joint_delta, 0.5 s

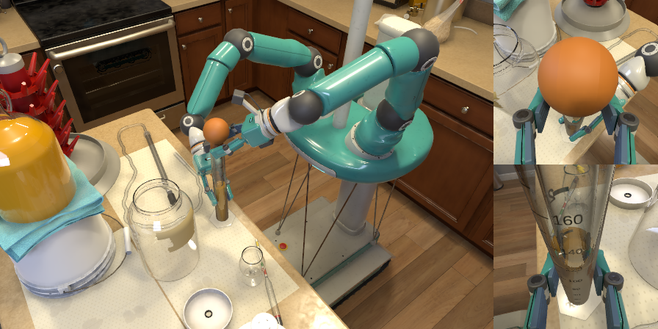R joints -9 59 74 59 46 65, 628 95 97, 16 87 -47, 98 -18 0, 34. L joints -5 21 93 38 32 105, 622 96 286, 57 -60 -56, -72 -69 0, 55. Torso joints 595. Camera 986 717 886, -42 -60 -68, -81 58 -1

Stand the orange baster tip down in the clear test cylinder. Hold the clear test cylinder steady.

R499500498499500502534 L506484509498509500503
